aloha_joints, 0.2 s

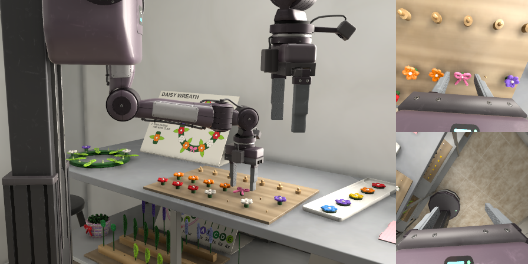R joints -31 120 23 122 -67 16 139, 393 -329 331, 0 0 -100, 0 -100 0, 110. L joints -3 0 -3 90 9 -87 41, 433 213 42, 0 0 -100, 74 -68 0, 58. Torso joints 850. Base. Camera 185 -999 434, 9 98 -18, 100 -9 1
[-0.057, -0.007, -0.054, 1.577, 0.164, -1.519, 0.718, 0.53, -0.533, 2.095, 0.400, 2.134, -1.163, 0.272, 2.432, 1.00, 0.850, 0.000, 0.000, 0.000]

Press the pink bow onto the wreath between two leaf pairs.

[-0.055, -0.012, -0.049, 1.545, 0.162, -1.487, 0.716, 0.53, -0.532, 2.094, 0.399, 2.135, -1.163, 0.272, 2.432, 1.00, 0.850, 0.000, 0.000, 0.000]
